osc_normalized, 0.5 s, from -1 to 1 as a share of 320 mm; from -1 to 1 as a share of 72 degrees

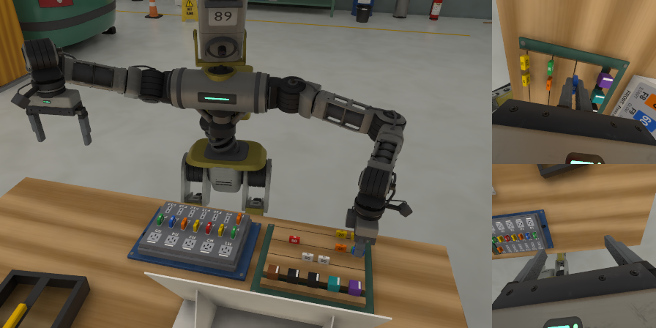R 400 -330 315, 0 0 -100, 0 -100 0, 110. L 451 416 82, 1 0 -100, 99 -13 1, 8. Base. Camera 1177 208 790, -83 -9 -55, -12 99 1

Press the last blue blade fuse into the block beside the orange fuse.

[0.000, 0.000, 0.000, 0.000, 0.000, 0.000, -1.00, -0.089, -0.276, 0.081, 0.006, 0.001, -0.306, 1.00, 0.000, 0.000, 0.000]
